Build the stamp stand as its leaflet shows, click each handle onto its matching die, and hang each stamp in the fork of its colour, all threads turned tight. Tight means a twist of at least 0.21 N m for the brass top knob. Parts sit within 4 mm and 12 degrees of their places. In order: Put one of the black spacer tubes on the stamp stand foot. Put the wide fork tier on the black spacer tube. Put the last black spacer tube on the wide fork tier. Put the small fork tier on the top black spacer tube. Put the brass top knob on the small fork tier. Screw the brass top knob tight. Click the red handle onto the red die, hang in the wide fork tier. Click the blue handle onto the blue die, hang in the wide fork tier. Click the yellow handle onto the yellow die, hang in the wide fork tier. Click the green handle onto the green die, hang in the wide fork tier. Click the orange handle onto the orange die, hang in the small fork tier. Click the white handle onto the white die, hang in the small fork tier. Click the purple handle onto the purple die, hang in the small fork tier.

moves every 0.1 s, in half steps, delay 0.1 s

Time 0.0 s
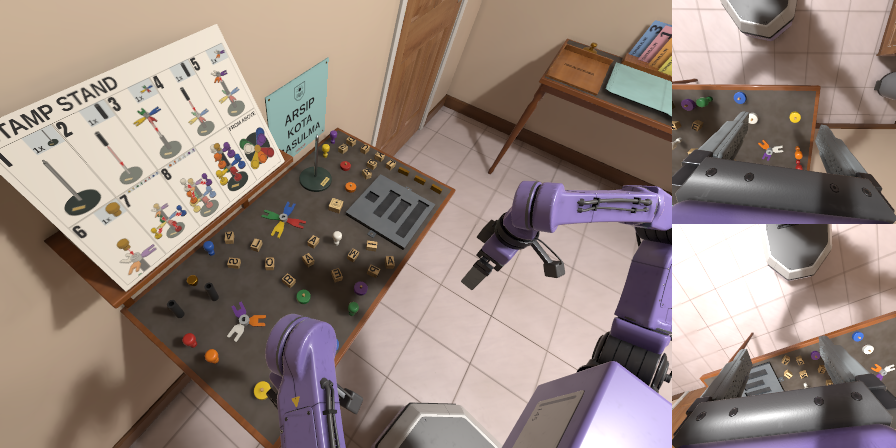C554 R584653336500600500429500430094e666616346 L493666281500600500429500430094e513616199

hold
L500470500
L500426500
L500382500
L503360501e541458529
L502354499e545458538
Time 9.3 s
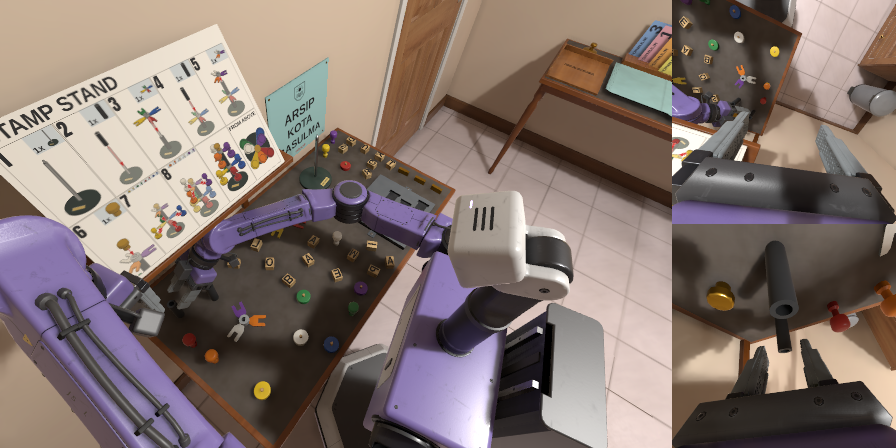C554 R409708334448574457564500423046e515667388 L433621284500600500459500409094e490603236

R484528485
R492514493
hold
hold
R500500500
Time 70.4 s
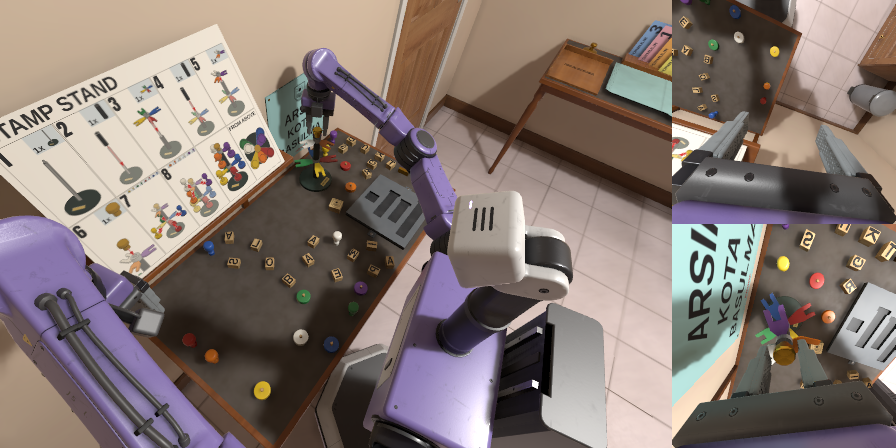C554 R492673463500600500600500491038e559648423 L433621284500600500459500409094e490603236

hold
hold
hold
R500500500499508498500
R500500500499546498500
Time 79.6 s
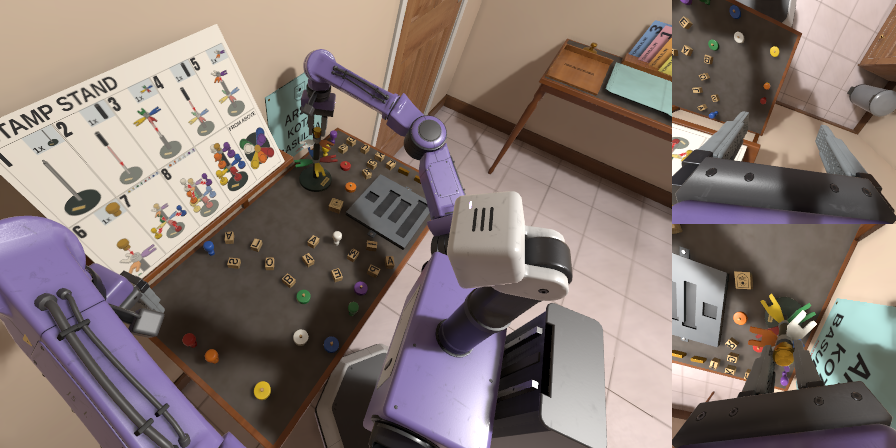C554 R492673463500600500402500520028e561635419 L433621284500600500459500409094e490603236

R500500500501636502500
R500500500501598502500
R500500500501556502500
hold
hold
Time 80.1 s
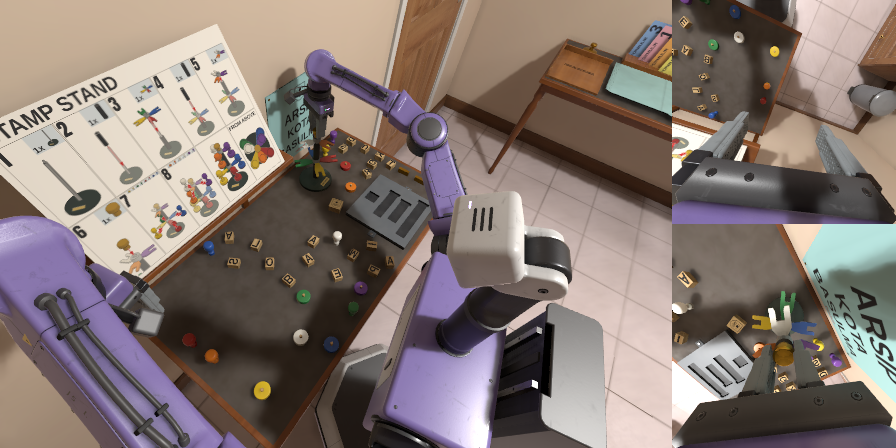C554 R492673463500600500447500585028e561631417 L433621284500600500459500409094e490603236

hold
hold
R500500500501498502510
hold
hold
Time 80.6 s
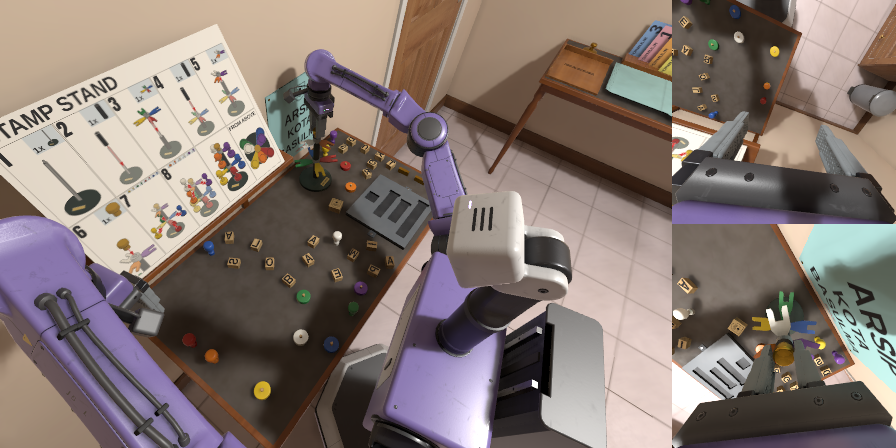C554 R492673463500600500450500586039e561631417 L433621284500600500459500409094e490603236

R500498500500500500500
R500500500500476500500
R500500500500434500500e500514509
R500500500502392499500
R500500500502368499500
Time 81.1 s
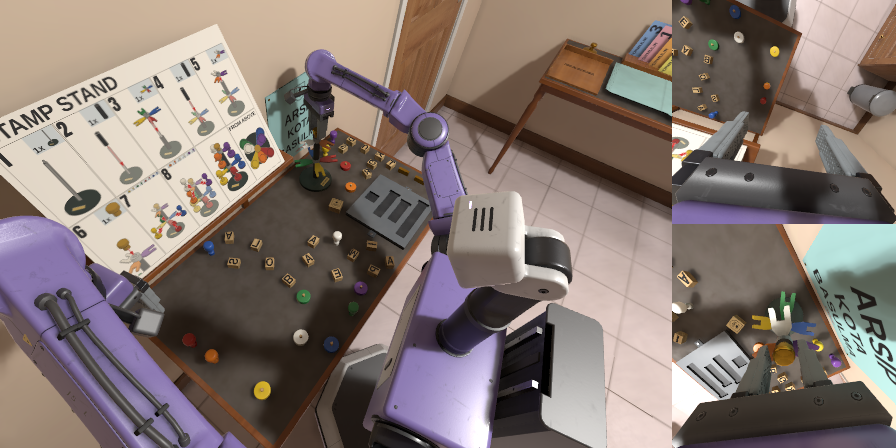C554 R492673463499600500440500580038e561632417 L433621284500600500459500409094e490603236

R500500500500358500500e501524511
R500500500500356500500
R500500500500356500500
R500500500500356500500e499522507
R500500500500356500500
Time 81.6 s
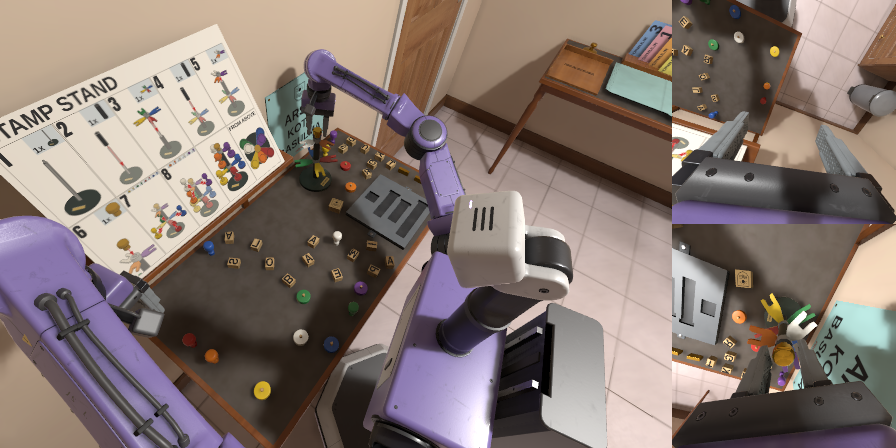C554 R492673463499600500400499497038e561636419 L433621284500600500459500409094e490603236

R500500500500356500500
R500500500502356499500e497522508
R502500499500356500500
R502500499500356500500
R503500501500356500500
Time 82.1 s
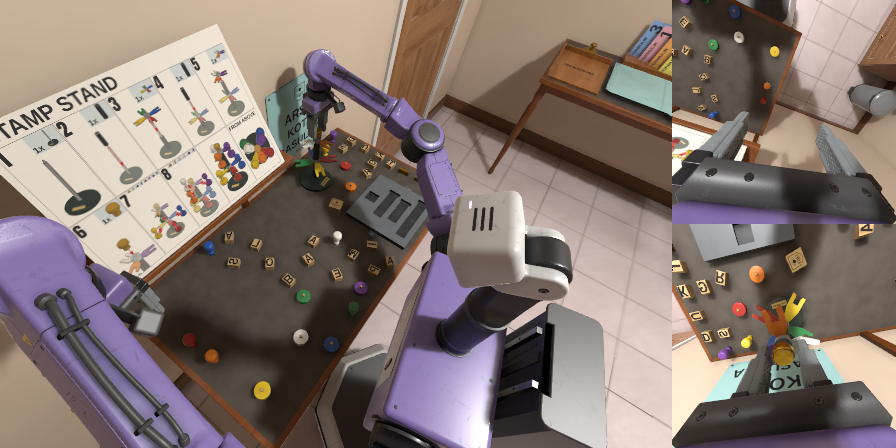C554 R492673463500600500449500414038e561640421 L433621284500600500459500409094e490603236

R500500500500356500500e495520504
R500500500502356499500
R500500500502354499500
R500500500501354502500e496524506
R500498500500356500500
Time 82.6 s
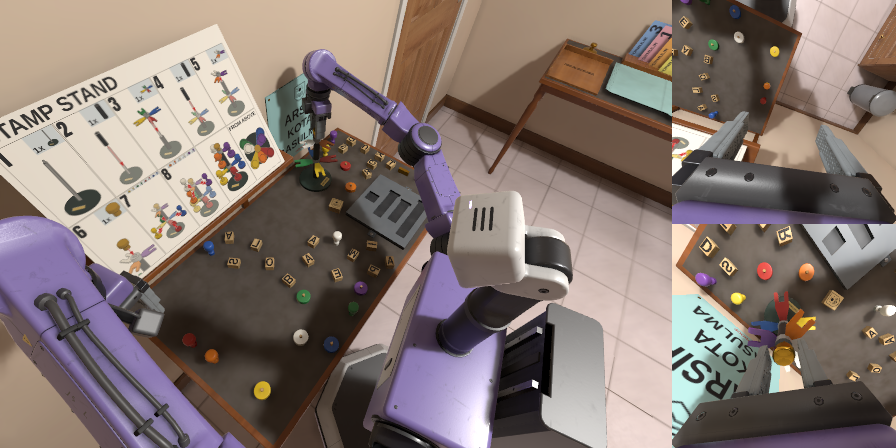C554 R492673463500600500546500411038e560644422 L433621284500600500459500409094e490603236

R500500500500356500500
R500500500500380500500
R500500500500422500500
hold
hold
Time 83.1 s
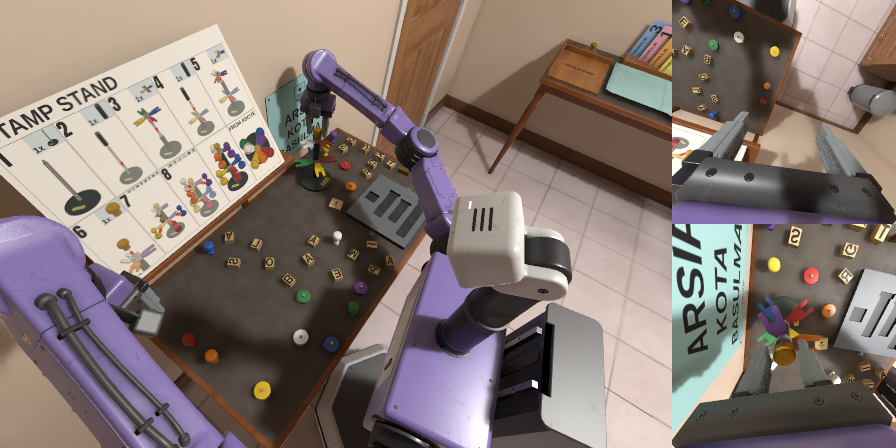C554 R492673463500600500598500481038e559647422 L433621284500600500459500409094e490603236

hold
hold
R500500500500500500462
hold
hold
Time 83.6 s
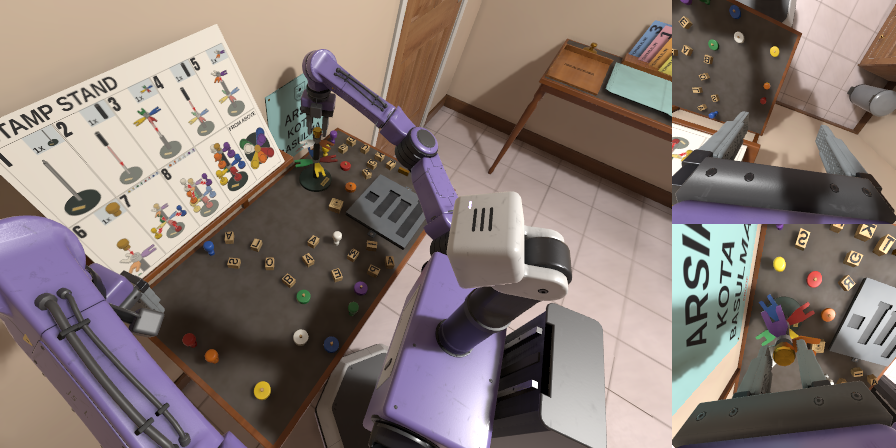C554 R492673463500600500599500486029e559647422 L433621284500600500459500409094e490603236

hold
R500500500500508500500
R500500500500546500500e498500501
R500500500500590500500
R500500500500624500500
R500500500500638500500
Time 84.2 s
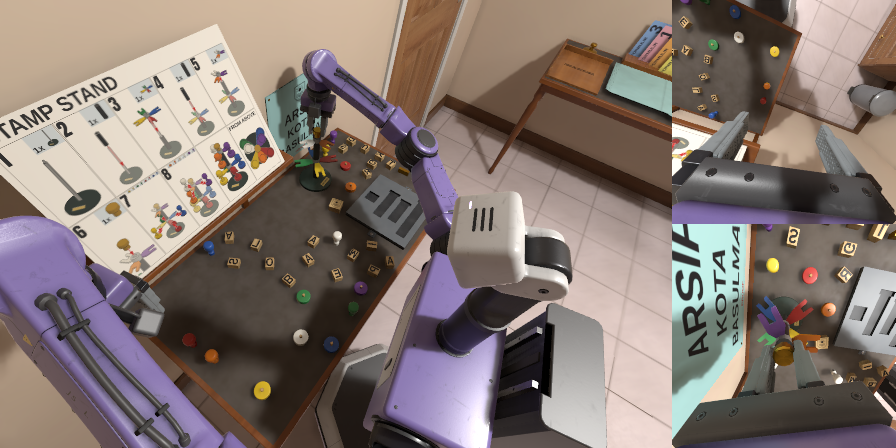C554 R492673463500600500594500467028e559647422 L433621284500600500459500409094e490603236

R500500500500644500500e505482497
R500500500500644500500
R500500500500646500500
R500500500500646500500
R500500500500646500500e502482495
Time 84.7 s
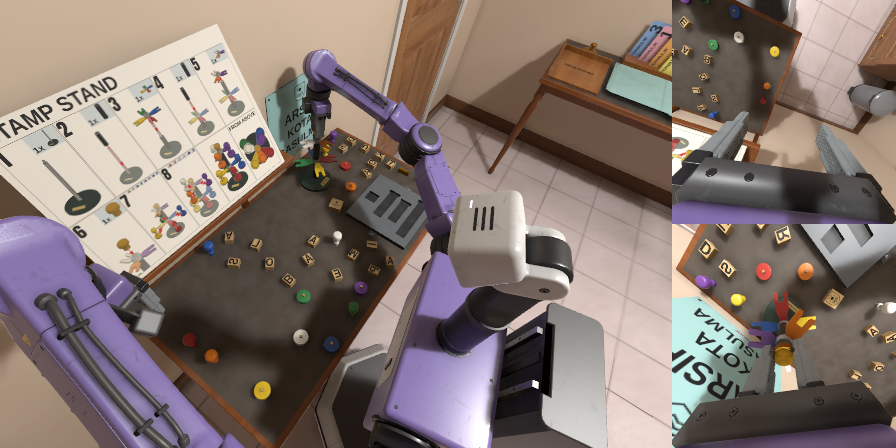C554 R492673463500600500525500403028e561643422 L433621284500600500459500409094e490603236

R500500500500640500500
R500500500500614500500
R500500500500586500500
R500500500500564500500
R500500500500552500500
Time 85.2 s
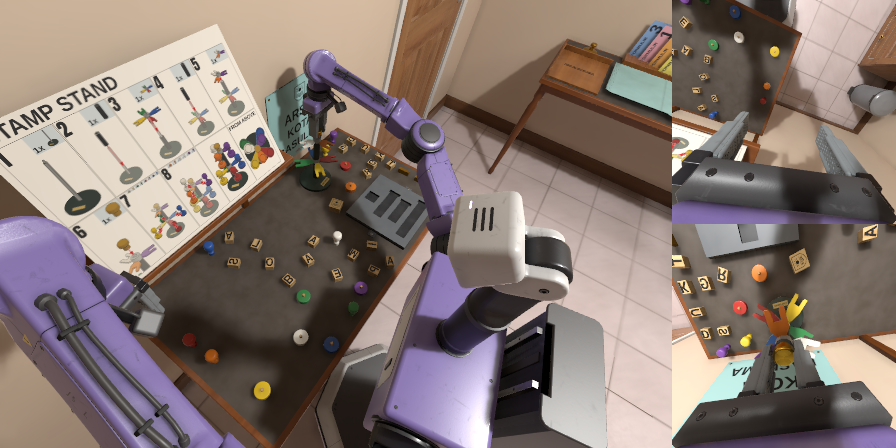C554 R492673463500600500440500420028e561640421 L433621284500600500459500409094e490603236

R500500500500550500500
R500500500500552500500e500498500
R500500500500578500500
R500500500500606500500
R500500500500630500500
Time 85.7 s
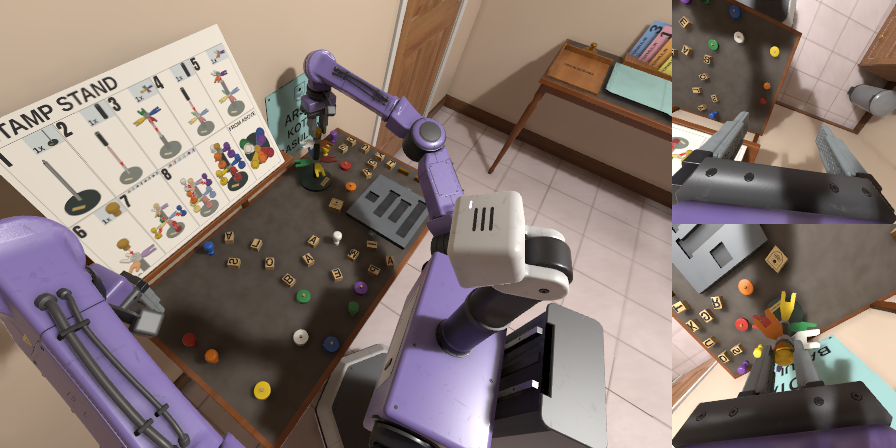C554 R492673463500600500414500449028e561638420 L433621284500600500459500409094e490603236

R500500500500640500500e498482492
R500500500500644500500
R500500500500646500500
R500500500500646500500e497480490
R500500500500638500500
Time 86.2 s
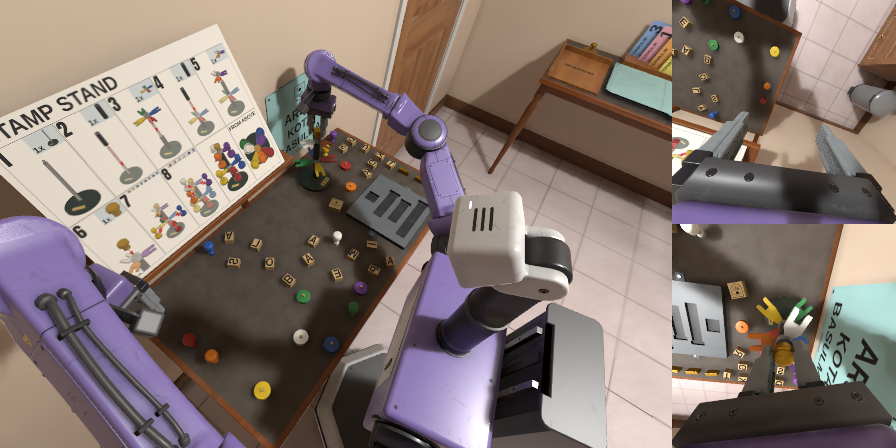C554 R492673463500600500408500540028e561634418 L433621284500600500459500409094e490603236

R500500500500600500500
R500500500500556500500
R500500500500522500500
hold
hold
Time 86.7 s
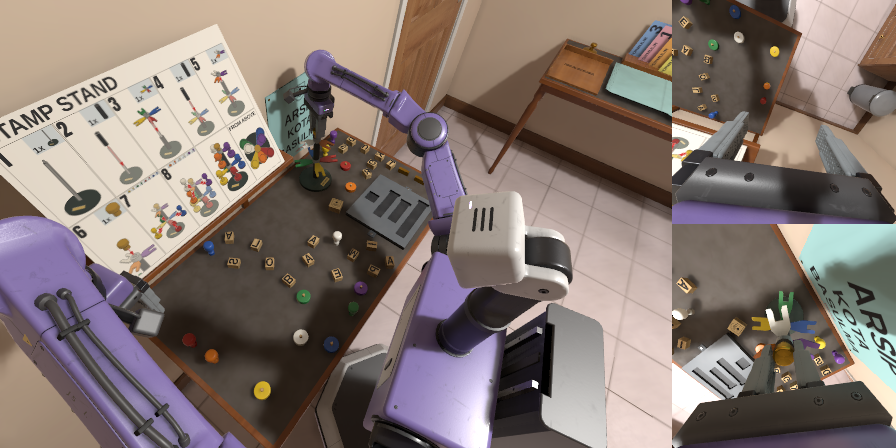C554 R492673463500600500451500587028e561631417 L433621284500600500459500409094e490603236

hold
R500500500500500500510
hold
hold
hold
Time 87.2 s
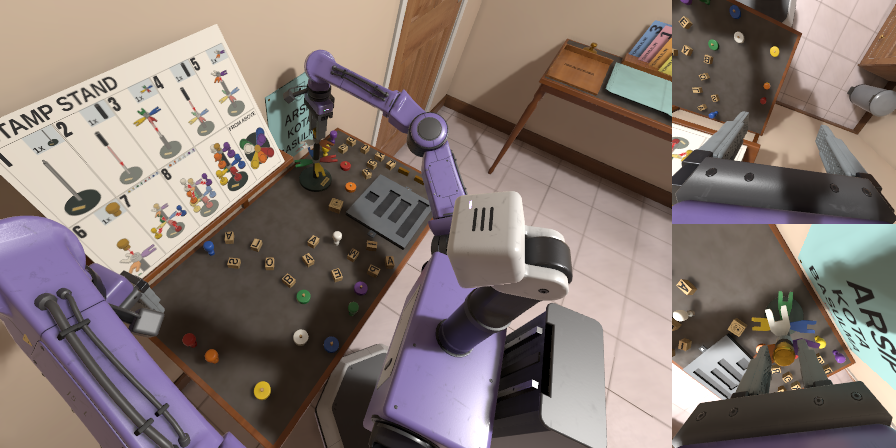C554 R492673463500600500451500587038e561631417 L433621284500600500459500409094e490603236

R500500500500476500500
R500500500500434500500
R500500500500392500500e503520512
R500500500500368500500
R500500500500358500500
R502500499500356500500e502524513
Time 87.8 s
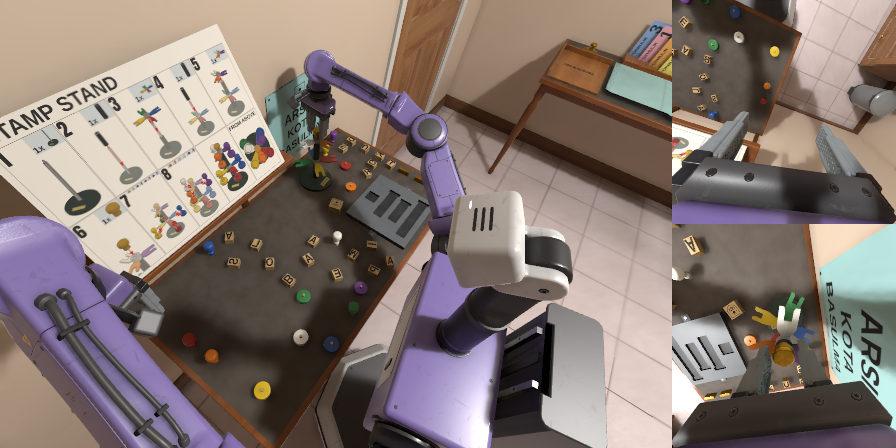C554 R492673463500600500417500556038e561633418 L433621284500600500459500409094e490603236

R500500500500356500500
R502500499500356500500
R501500502500356500500
R500500500500356500500e497522508
R500500500500356500500
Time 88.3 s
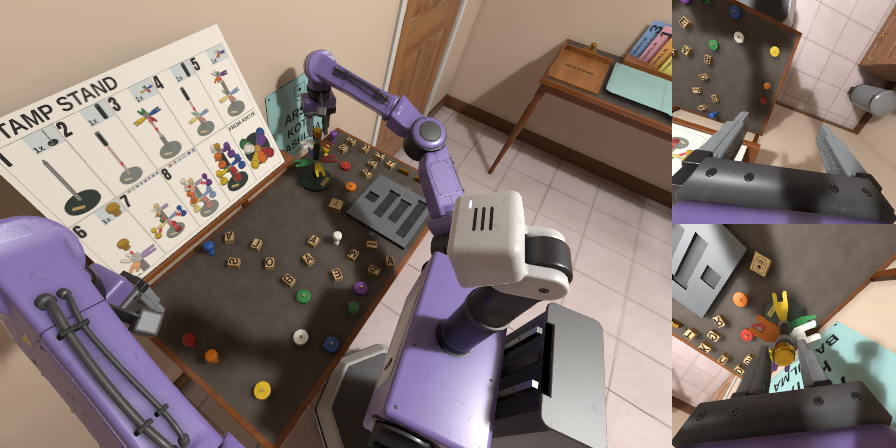C554 R492673463500600500408500460038e561637420 L433621284500600500459500409094e490603236

R500500500500356500500
R500500500500356500500
R500500500500356500500e496522506
R500498500500356500500
R500500500500356500500
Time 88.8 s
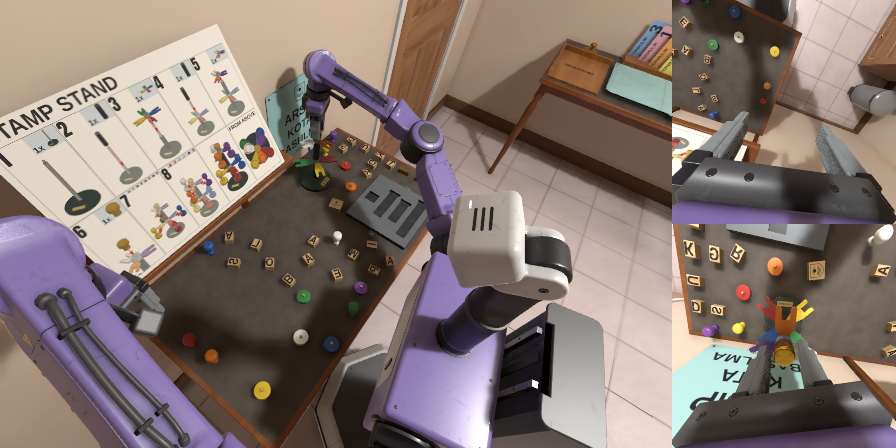C554 R492673463500600500485500401038e561641421 L433621284500600500459500409094e490603236

R500500500500356500500
R500500500500356500500e499522503
R500500500501356502500
R502500499501356502500
R500500500500380500500
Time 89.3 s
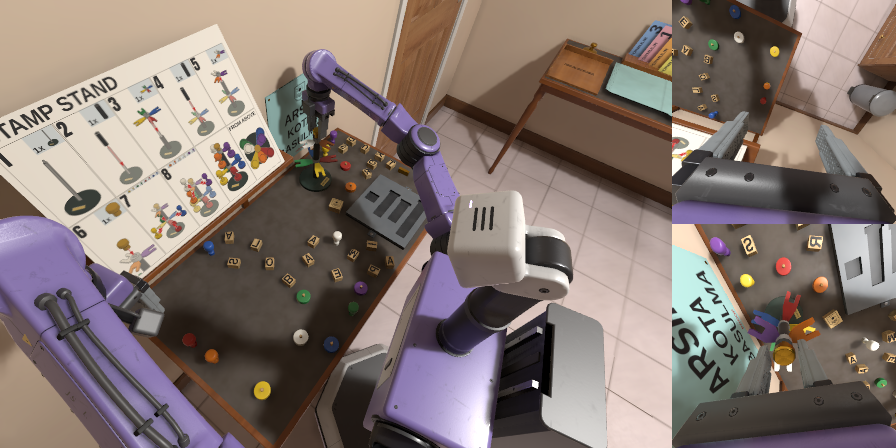C554 R492673463500600500576500435038e560645422 L433621284500600500459500409094e490603236

R500500500500422500500
hold
hold
hold
hold
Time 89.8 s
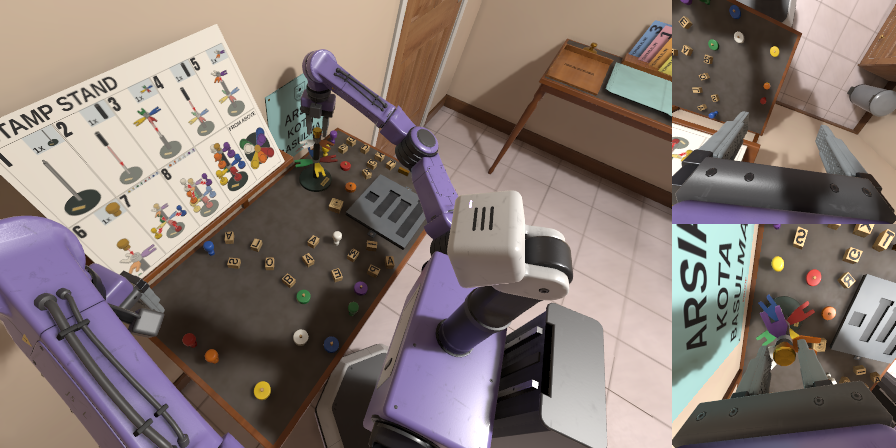C554 R492673463500600500599500483038e559647422 L433621284500600500459500409094e490603236

R500500500500500500462
Re500508500
hold
hold
R500500500500508500500
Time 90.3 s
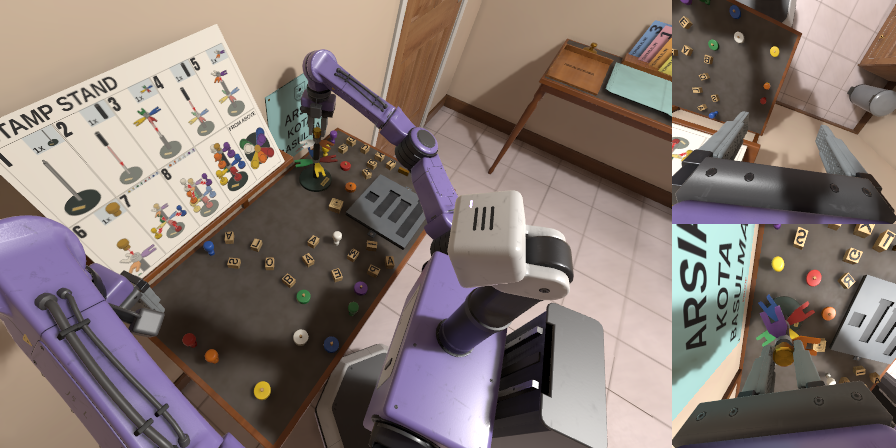C554 R492673463500600500599500483029e559648423 L433621284500600500459500409094e490603236

R500500500500546500500
R500500500500590500500
R500500500500624500500
R500500500500640500500e505486497
R499500498500644500500
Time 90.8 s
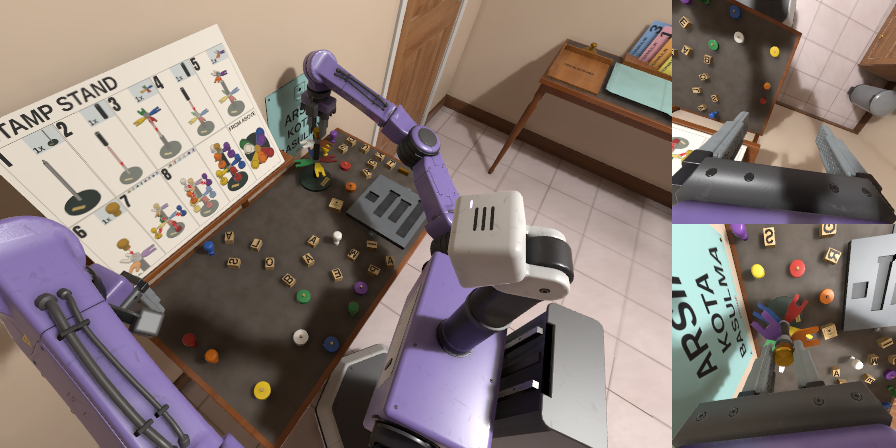C554 R492673463500600500580500440028e560646422 L433621284500600500459500409094e490603236

R499500498499644498500
R500500500499644498500
R500500500499646498500
R500500500499646498500e499482494
R500500500500646500500
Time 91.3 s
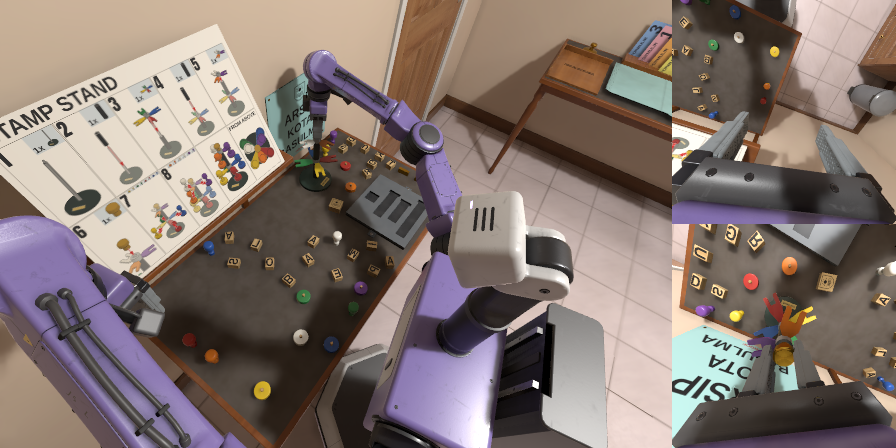C554 R492674463500600500491500400029e561642421 L433621284500600500459500409094e490603236

R500500500500646500500
R500500500500640500500
R500500500500616500500e500486496
R500500500500586500500
R500500500500562500500
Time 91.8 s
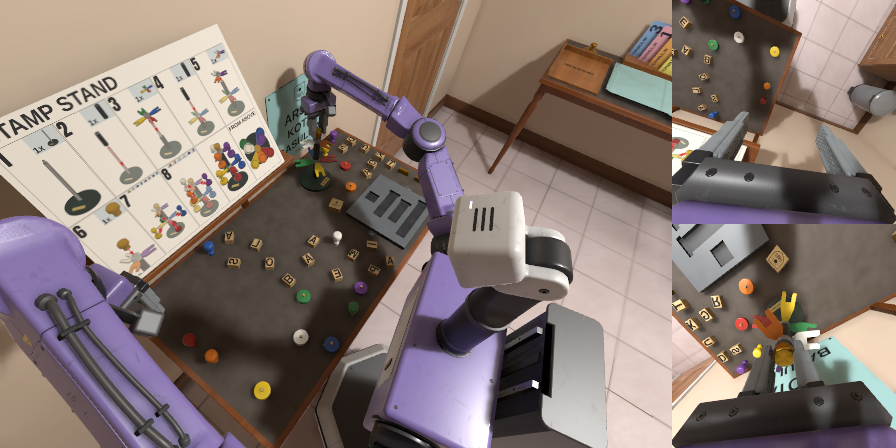C554 R492674463500600500414500448028e561638420 L433621284500600500459500409094e490603236

R500500500500552500500
R500500500500550500500
R500500500500554500500
R500500500500578500500
R500500500500606500500e497488495
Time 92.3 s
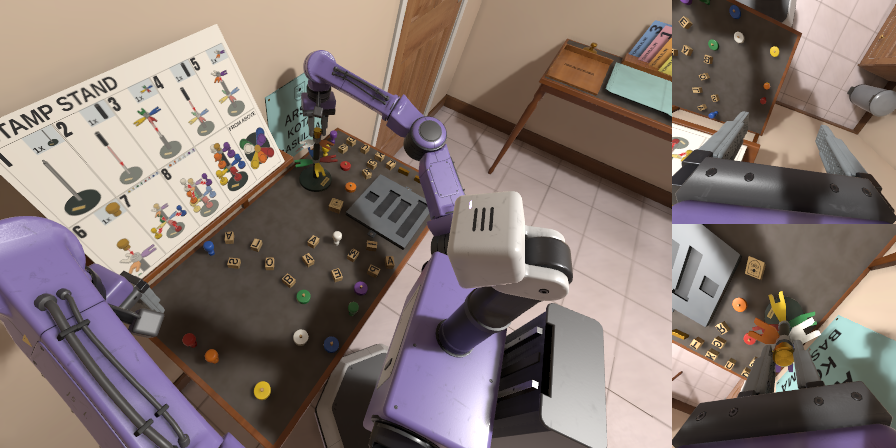C554 R492674463500600500401500485028e561637419 L433621284500600500459500409094e490603236

R500500500500630500500
R500500500500640500500
R500500500500644500500e497480490
R500500500500638500500
R500500500500600500500
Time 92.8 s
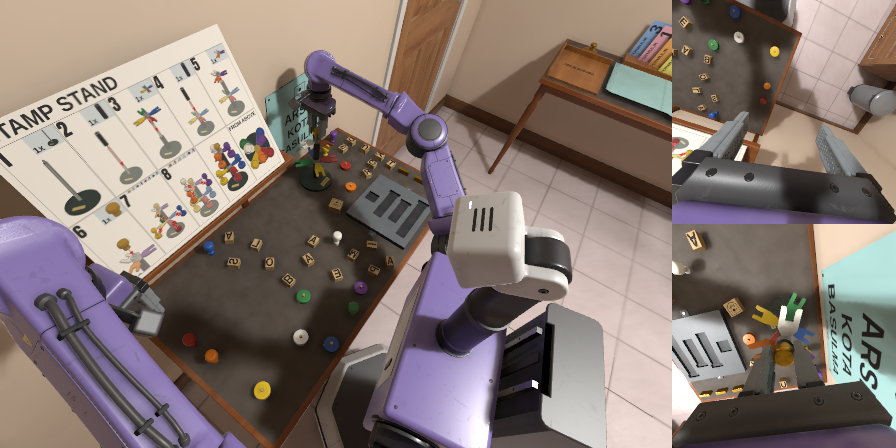C554 R492674463500600500427500568028e561633418 L433621284500600500459500409094e490603236

R500500500500556500500
R500500500500522500500
hold
hold
hold
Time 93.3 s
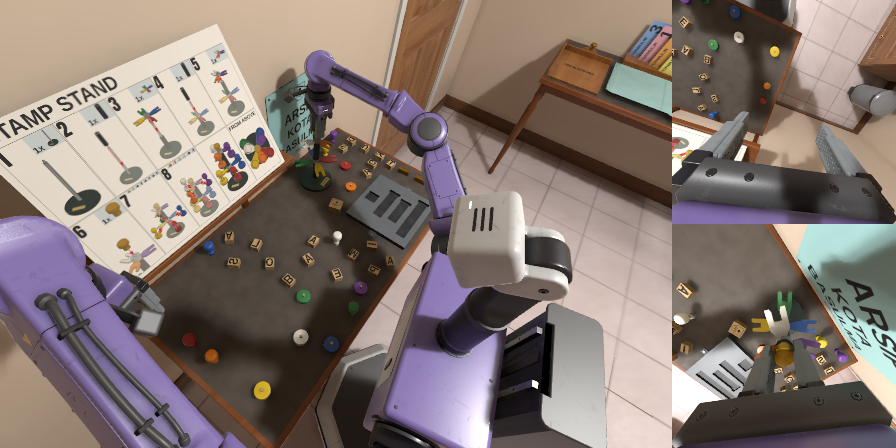C554 R492674463500600500454500589028e561631417 L433621284500600500459500409094e490603236

R500500500500500500510
hold
hold
hold
R500500500500476500500
R500500500500432500500e502514508
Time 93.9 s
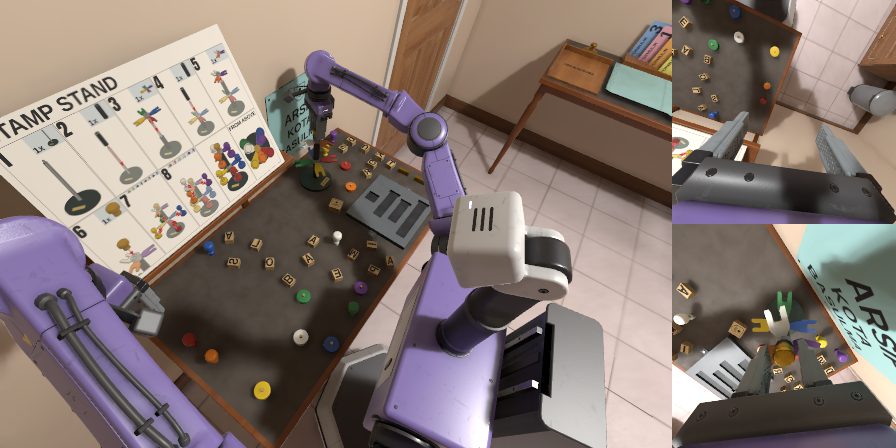C554 R492674463500600500454500589038e561631417 L433621284500600500459500409094e490603236

R502500499500392500500
R502500499500368500500
R500500500500360500500e501522511
R500500500500358500500
R500500500500356500500
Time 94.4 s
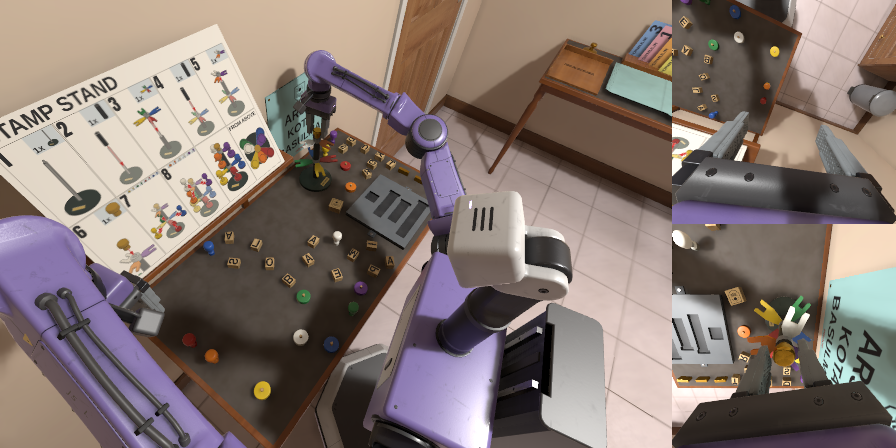C554 R492674463500600500405500532038e561634418 L433621284500600500459500409094e490603236

R501500502500356500500e498522510
R500500500500356500500
R502500499499356498500
R500500500500358500500e497522508
R500500500500358500500
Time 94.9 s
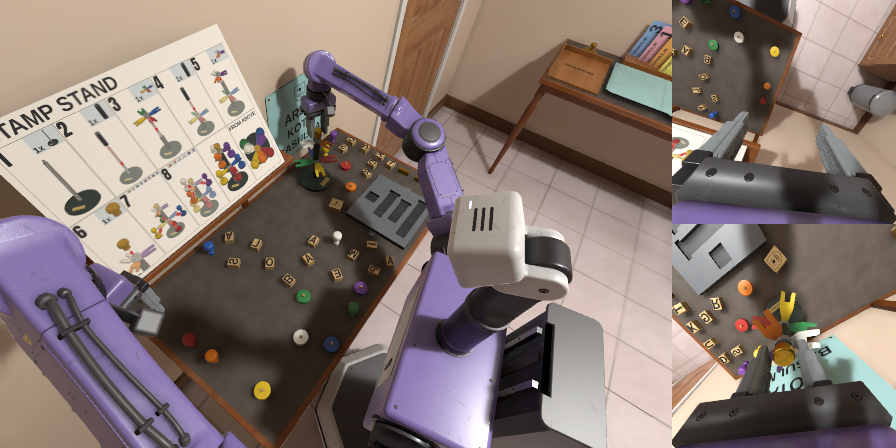C554 R492674463500600500422500437038e561638420 L433621284500600500459500409094e490603236

R500500500500356500500
R500500500502356499500
R500498500500356500500e496522506
R500500500500356500500
R500500500500356500500
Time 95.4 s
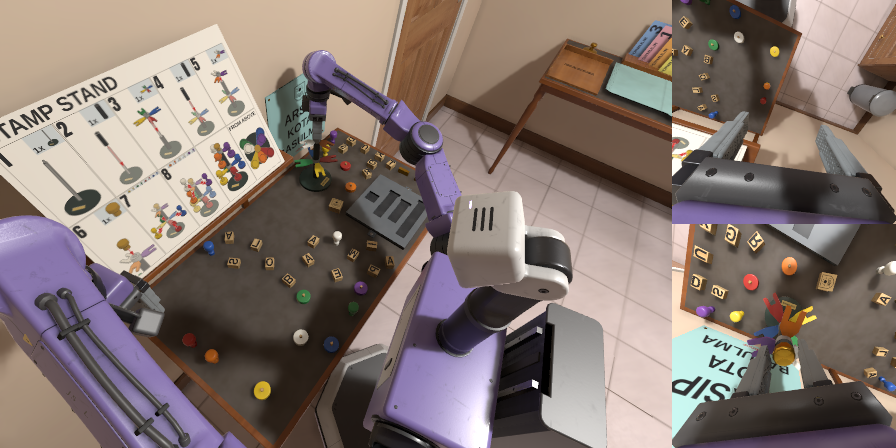C554 R492673463500600500511500401038e561642421 L433621284500600500459500409094e490603236

R501500502500356500500
R500500500500356500500e495522504
R500500500500358500500
R500500500500382500500
R500500500500424500500
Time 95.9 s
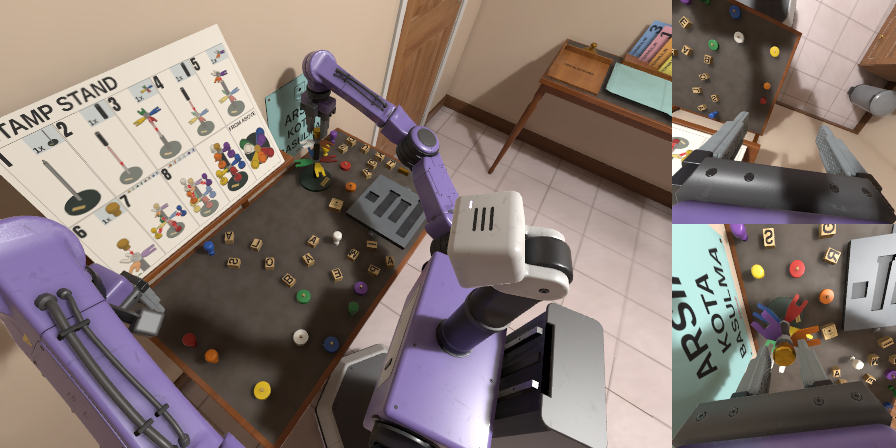C554 R492674463500600500590500456038e560646422 L433621284500600500459500409094e490603236

hold
hold
hold
hold
R500500500500500500462
hold
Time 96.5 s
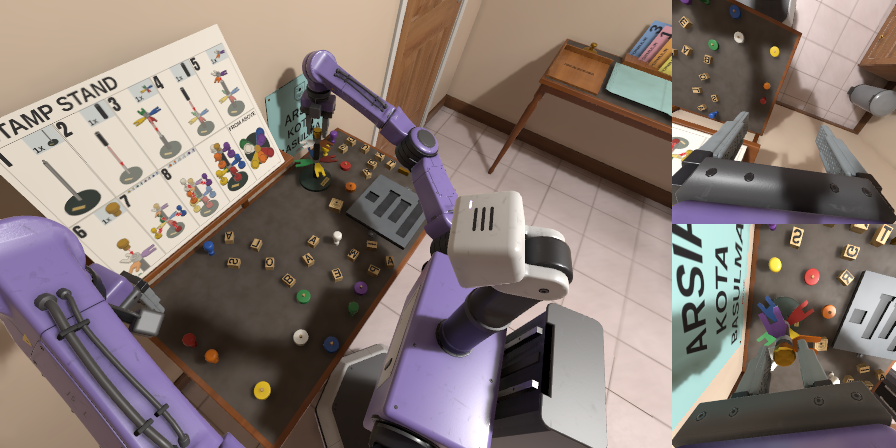C554 R492674463500600500598500478038e559647423 L433621284500600500459500409094e490603236

hold
hold
R500500500500508500500
R500500500500544500500
R500500500500588500500e504492498
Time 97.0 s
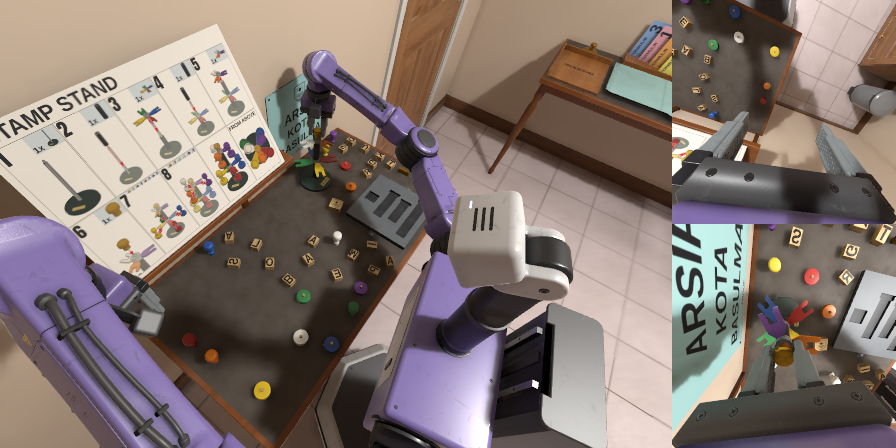C554 R492674463500600500597500476028e560647423 L433621284500600500459500409094e490603236

R500500500500622500500
R500500500500636500500
R500500500500640500500
R500500500500638500500e503484496
R500500500500614500500
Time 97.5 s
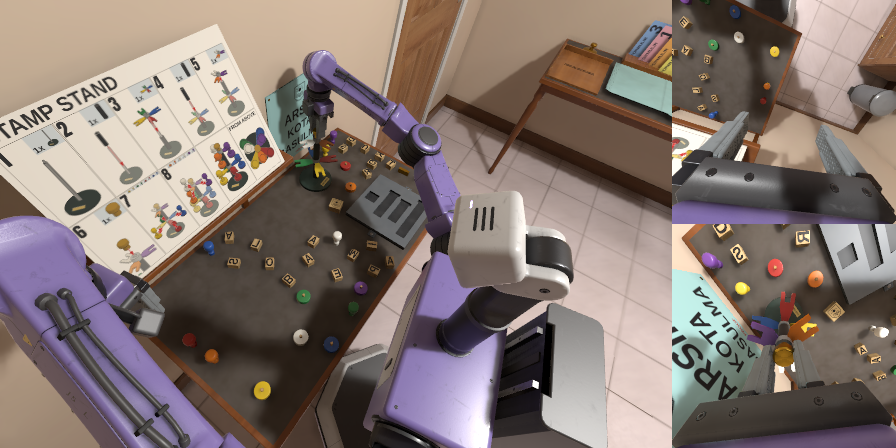C554 R492674463500600500547500412028e560644422 L433621284500600500459500409094e490603236

R500500500500584500500
R500500500500562500500
R500500500500552500500
R500500500500548500500
R500500500500552500500
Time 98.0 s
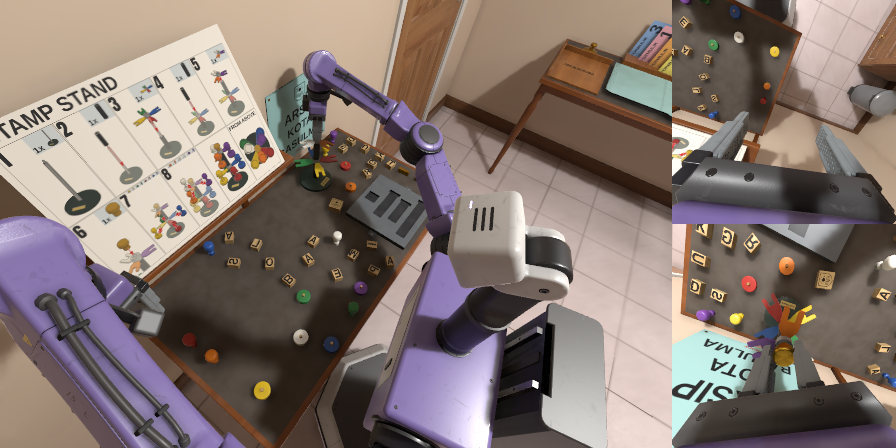C554 R492674463500600500493500400028e561642421 L433621284500600500459500409094e490603236

R500500500500576500500
R500500500500606500500e498488496
R500500500500628500500
R500500500500634500500
R500500500500612500500
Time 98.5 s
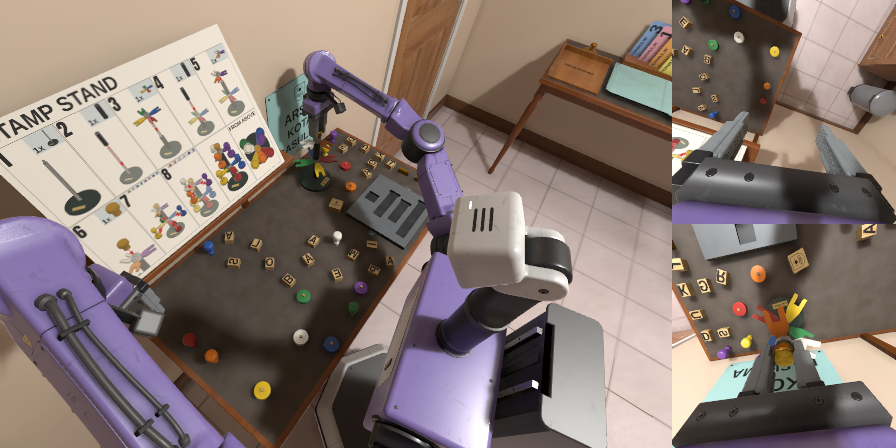C554 R492674463500600500435500424028e561640421 L433621284500600500459500409094e490603236

R500500500500584500500
R500500500500562500500e498496501
R500500500500552500500
R500500500500548500500
R500500500500552500500
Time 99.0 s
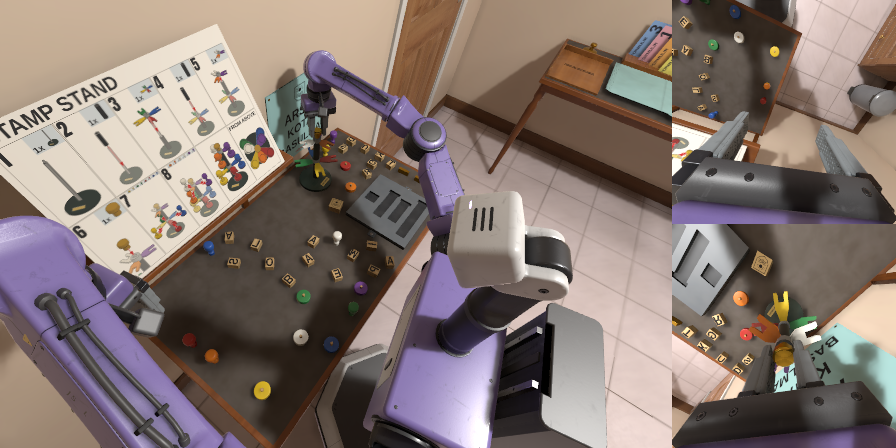C554 R492674463500600500405500470028e561638420 L433621284500600500459500409094e490603236

R500500500500576500500
R500500500500604500500
R500500500500628500500e498482492
R500500500500634500500
R500500500500612500500
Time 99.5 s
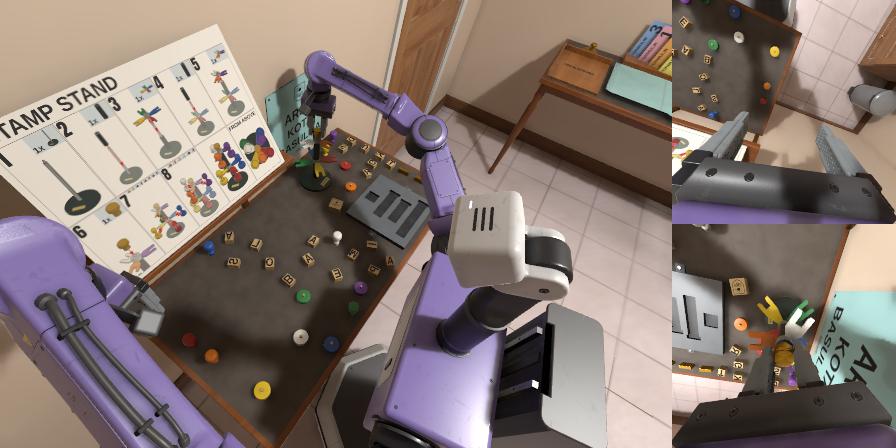C554 R492674463500600500405500533028e561635419 L433621284500600500459500409094e490603236

R500500500500584500500
R500500500500562500500
R500500500500552500500
R500500500500548500500e499496498
R500500500500544500500
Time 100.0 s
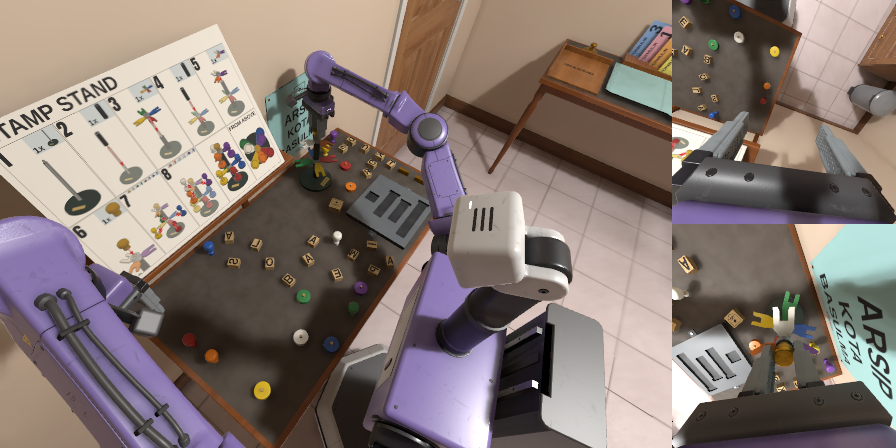C554 R492674463500600500437500578028e561632417 L433621284500600500459500409094e490603236

R500500500500532500500
hold
hold
hold
hold
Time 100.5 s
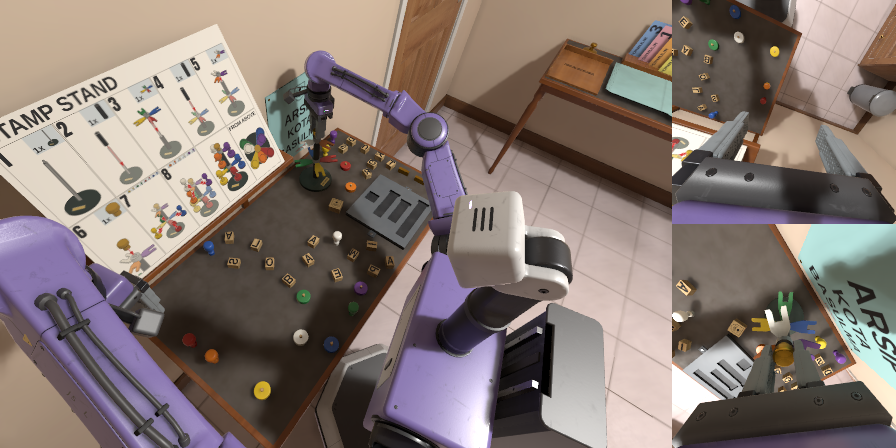C554 R492674463500600500452500587028e561631417 L433621284500600500459500409094e490603236

R500500500500500500510
hold
hold
hold
R500500500500492500500
R500500500500456500500
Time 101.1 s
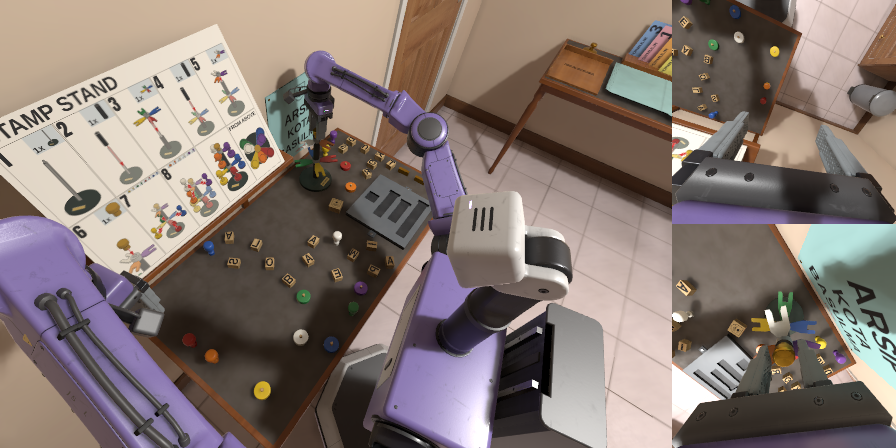C554 R492674463500600500452500587038e561631417 L433621284500600500459500409094e490603236

R500500500500412500500e502516508
R502500499500378500500
R502500499500362500500
R503500501500358500500e502524513
R500500500500356500500
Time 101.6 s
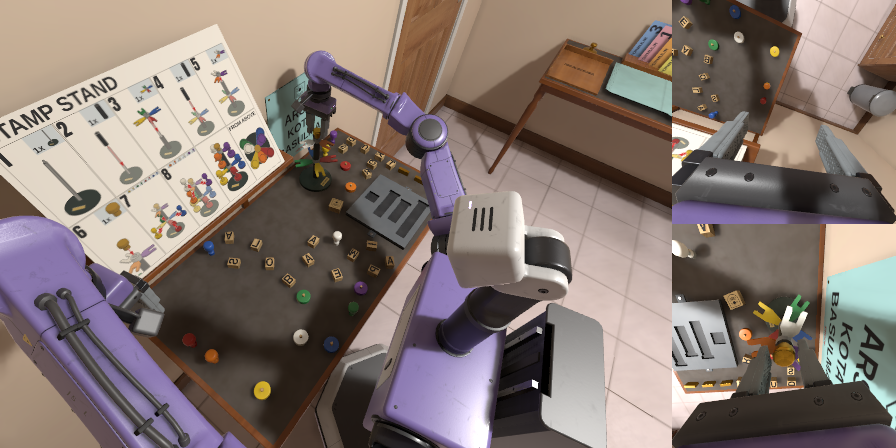C554 R492674463500600500408500539039e561634418 L433621284500600500459500409094e490603236

R500500500500356500500
R500500500500354500500
R500500500500354500500e497522508
R500498500500354500500
R500500500500356500500
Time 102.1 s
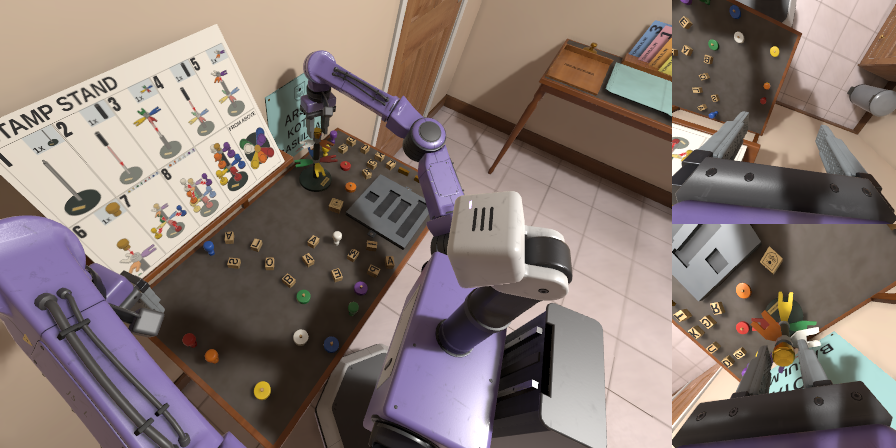C554 R492674463500600500418500442039e561638420 L433621284500600500459500409094e490603236

R500500500500356500500e497522508
R500500500500356500500
R500500500502356499500
R500500500502356499500
R500500500500356500500e494522505
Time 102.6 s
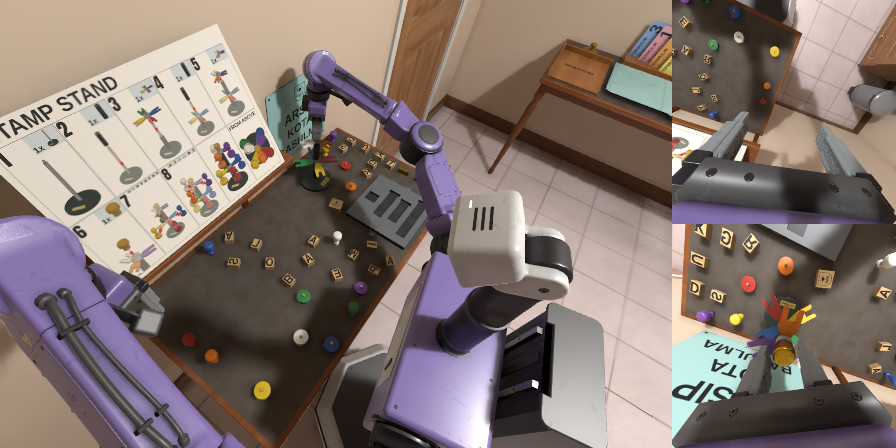C554 R492674463500600500505500400039e561642421 L433621284500600500459500409094e490603236

R500500500500356500500
R500500500500356500500
R500500500500356500500
R500500500500362500500e493522503
R500500500500400500500
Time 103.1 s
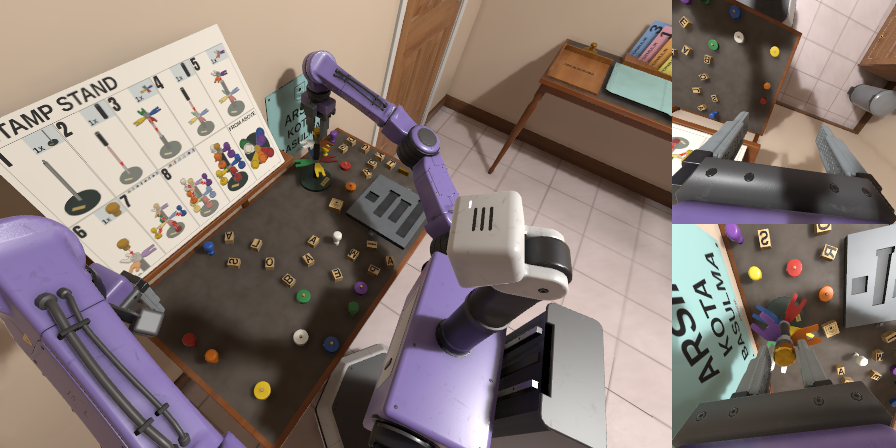C554 R492674463500600500587500451039e560646422 L433621284500600500459500409094e490603236

R500500500500444500500
hold
hold
hold
hold
R500500500500500500462
